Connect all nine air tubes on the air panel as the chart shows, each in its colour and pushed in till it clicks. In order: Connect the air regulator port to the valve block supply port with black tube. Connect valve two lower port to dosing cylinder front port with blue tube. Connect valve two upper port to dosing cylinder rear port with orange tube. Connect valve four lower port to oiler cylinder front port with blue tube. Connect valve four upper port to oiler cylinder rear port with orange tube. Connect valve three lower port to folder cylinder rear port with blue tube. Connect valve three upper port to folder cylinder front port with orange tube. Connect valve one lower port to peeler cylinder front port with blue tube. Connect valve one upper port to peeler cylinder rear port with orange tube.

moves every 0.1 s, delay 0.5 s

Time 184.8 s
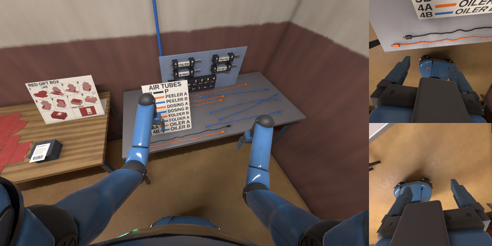C551 R591688352500600500600500496094e566646278 L455674373500600500600500496094e450639297

hold
R498500499 L500499499503500500500
R496499498501500500500 L499498498508500500500
R487497492504501499500 L494495491511499500500
R475495484508502499500 L488488479513497500500
R469491479512503499500 L482482471514496500500
R469485477514503498473 L478479467514496501473
R476479479515504498500 L475476468513496501500
R485475481515504498460 L473474471513496501464
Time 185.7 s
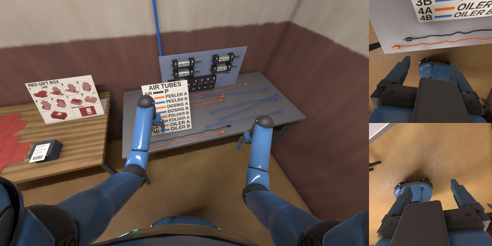C551 R589687351500600501600500495094e566647277 L455673372500600508600500496094e449641294

R493470484515503498460 L471472475512496501500
R498466487515503499460 L469470479511497501479
R497465491515504499461 L467468483511497501500
R493466495515504498500 L466467487512497500500
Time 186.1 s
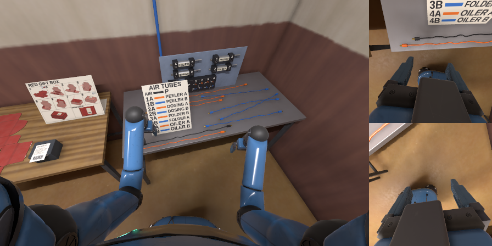C551 R577682343504598520600498491094e559653261 L447665360498596529600501502073e447650277

R489469498514503498500 L466467492511497500500
R485472502512503498500 L467468496510497501500
R485478504510502499500 L472473499509497501500
R488485504507501499500 L480481501506498501500
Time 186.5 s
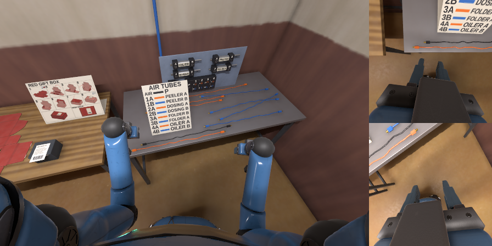C551 R574670336507592539599499486057e555656245 L435654350496590544600501507032e444654264

R493492503504501500500 L489489501503499501500
hold
hold
R500500500 L500499500
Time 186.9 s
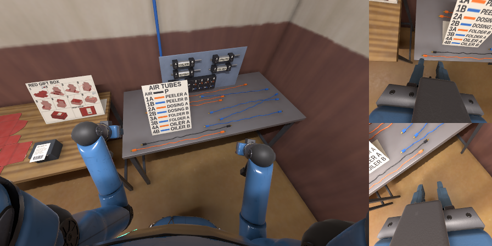C551 R568655335513580559598499480032e553656238 L419637346493579560599500512032e440654264

B501499501
B504496502
B509493503
B513489505
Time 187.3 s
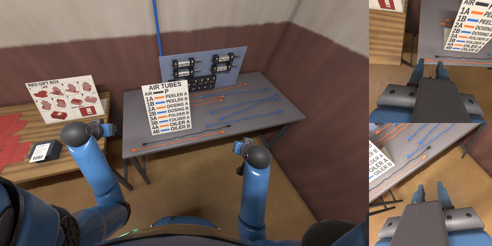C551 R566652336514577563598500478032e553656236 L415633346492577564599500513032e437653265

L502501502500500500500 B517485507
B521482509
B525480511
B528477512
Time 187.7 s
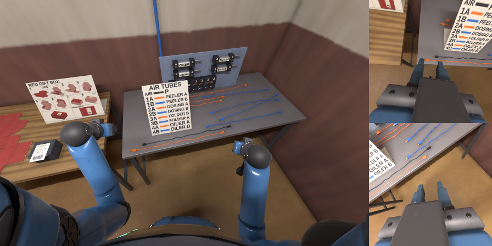C551 R566651336514576563598500478032e554656237 L415633346492577564599500513032e438653266

B531474513
B533472515
B536470516
B538468516
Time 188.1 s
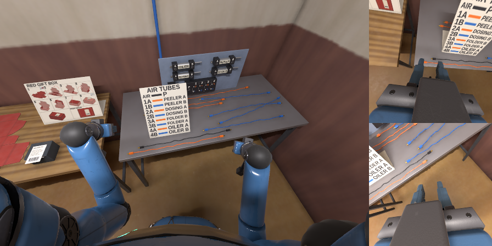C551 R565652336514577563598500478032e553656237 L415633346492577564599500513032e438653265

B540467517
B540466518
B541466517
B541466517
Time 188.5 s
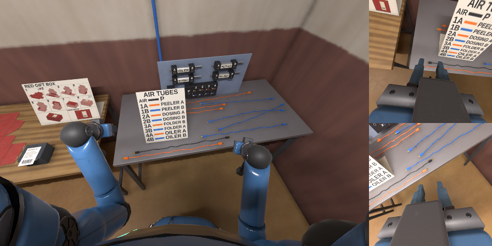C551 R566652336514577563598500478032e554656237 L415633346492577564599500513032e438653265

B541466518
B540466518
B539467517
B537469516
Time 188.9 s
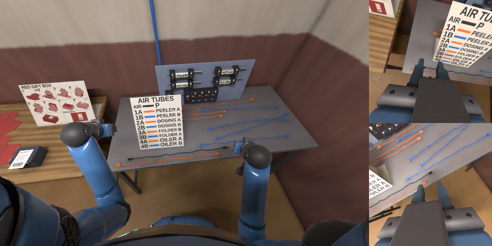C551 R565652336513577563598500478032e553656236 L415633346492577564599500513032e437653265

B535471515
B532473514
B529475512
L499499499 B527478511
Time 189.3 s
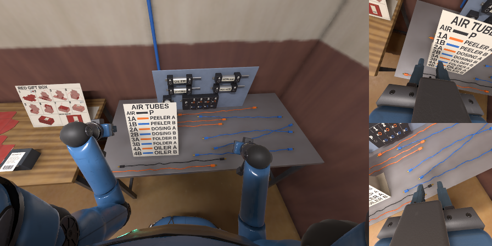C551 R565652336513577563598500478032e551656234 L415633346492577564599500513032e436653263

B523481510
B519484508
B515487506
B511490505
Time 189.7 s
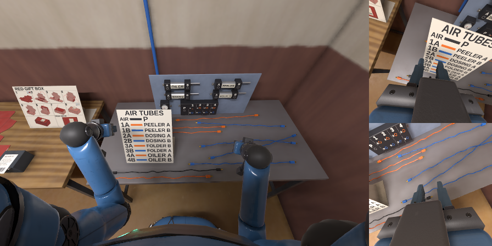C551 R565652336513577563598501478032e553656236 L414633346491577564599500513032e437653265

B507494503
hold
hold
hold
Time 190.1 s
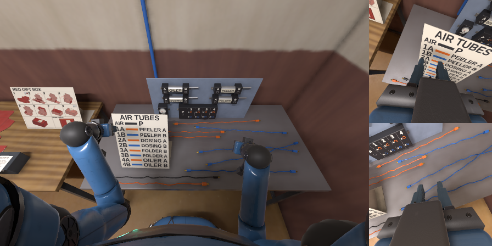C551 R565652336513577563598501478032e552656235 L414633346491577564599500513032e436653264

R492497504500494502500 L497500499500499500500
R486497509499488504500 L497500501500498500500
R483497512499485505500 L496500502500498500500
R480496513499484506500 L495500502500498500500
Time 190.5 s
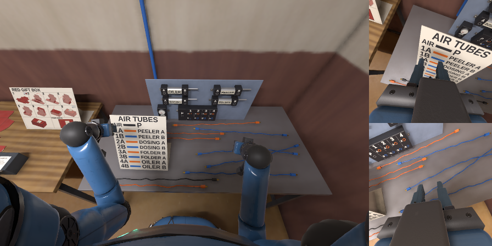C551 R565652336513577563598501478032e553656236 L414633346491577564599500513032e437653265

R479495512499484506500 L495501501499498500500
R478494512499484506500 L494501500499498500500
R477495512499484506500 L494500500500498500500
R477495512499484506500 L495500500500498500500
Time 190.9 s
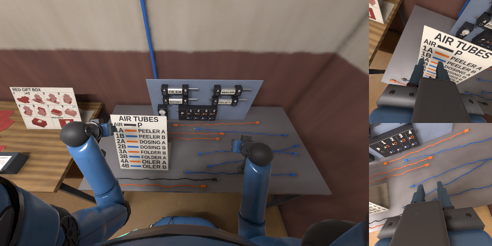C551 R562651338506577563599503487032e554656240 L414633346491577564599500514032e437653266

R477495513500483506500 L495501501499498500500
R476495513500483506500 L495501501499497500500
R475495512499484506500 L494501501
R474494512499484506503 L494501501500498499500
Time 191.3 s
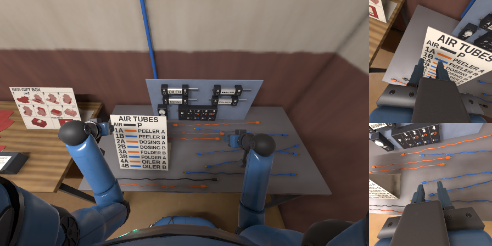C551 R552649344480578560598513515032e555655248 L411634347488577563598500518032e437653266

R473494513499484506500 L494501500499497499500
R473495513499484506505 L495501500
R472495513499484506500 L495501501499498500500
R470495514500484506505 L494502501499498500500
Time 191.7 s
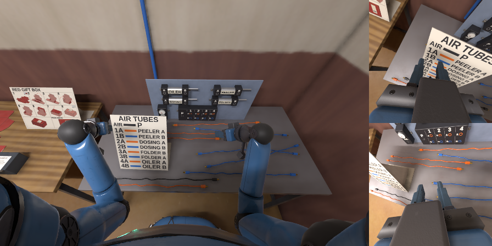C551 R542647349462576553591521536032e556654258 L409634347486578562598500521032e436652267

R469495515500484506500 L494502501499498500500
R468495514499484506500 L494502501499497500500
R467495514499484505500 L495503501499497500500
R466495515499484505504 L495503501499498499500
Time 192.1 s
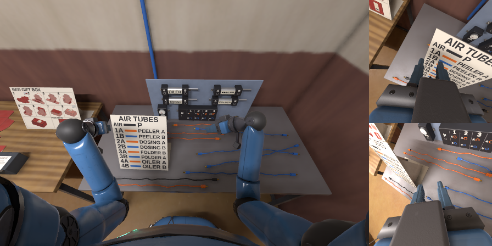C551 R529645356441572538575530559037e557651269 L406635347485579560597500525032e435652268

R465495514500484506500 L494504500499498499500
R465497513500484506500 L494504499498497499500
R464498513499484506500 L495505499498496499500
R462498513499485506500 L495506499498496500500
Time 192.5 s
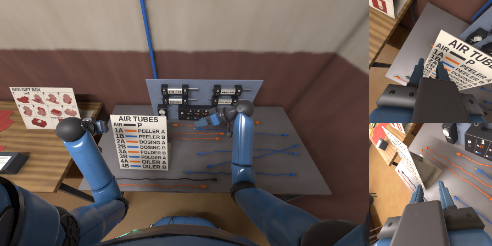C551 R516643362429567522557536573038e555646281 L404636348483579558596500528032e435652269

R461500511500485505500 L495508498497496500500
R462502509500486505503 L495509498497495499500
R469502506500489504500 L496508498498496499500
R479502503500493502500 L498505498499497500500
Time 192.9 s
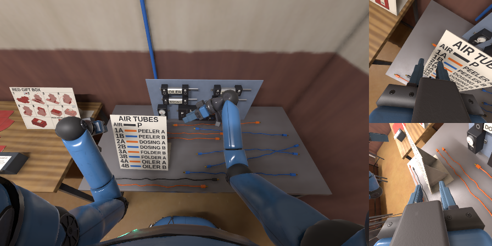C551 R499641369420560499530542586042e551638294 L401638348482581555595499532032e434652269

R490502501500497501500 L499502498
hold
hold
hold
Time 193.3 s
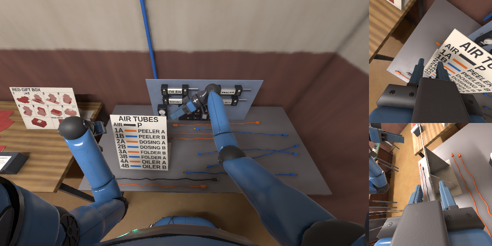C551 R482641373417552480506544589043e544626306 L399641347479583551592500539032e434652269

hold
hold
R492504497 L500500500
R484508494500501500500
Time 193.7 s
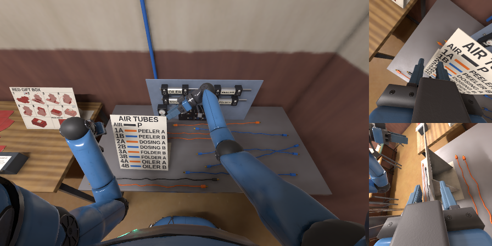C551 R477642374417551476501544590045e541621310 L398642347478584550591500541032e435652268

R481510493
R481511492
R481511494
R482511495
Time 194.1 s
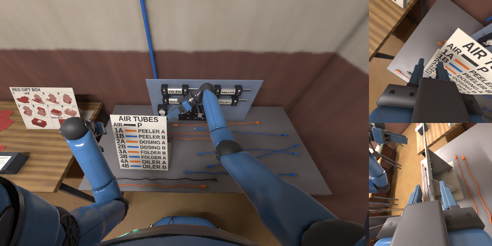C551 R477642374417551476502544590045e541621310 L398642347478584550591500541032e435652268

R484510496
R487508496500501500500
R493504497
R498501499
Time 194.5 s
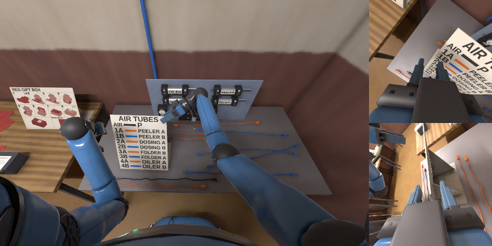C551 R469647371417551477502544590045e537624307 L398642347478584550591500541032e435652268

hold
R500499500500500500460
R500500500500500500460
R500500500500500500460
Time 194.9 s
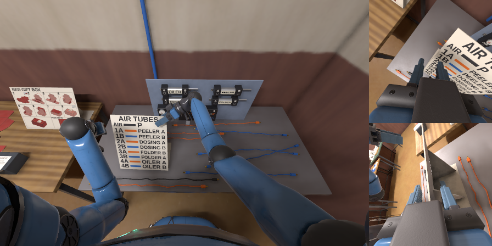C551 R462651369417551477503545589045e534624306 L398642347478584550591500541032e435652268

R500499499500500500465
hold
hold
hold
hold
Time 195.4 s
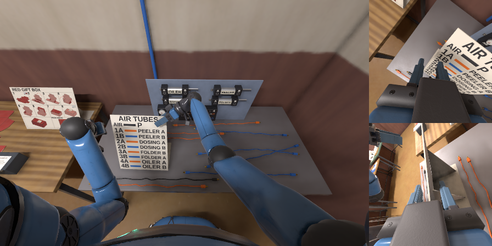C551 R462651369417551478503544590035e534624306 L398642347478584550591500541032e435652268

hold
hold
R490501501
R479501502
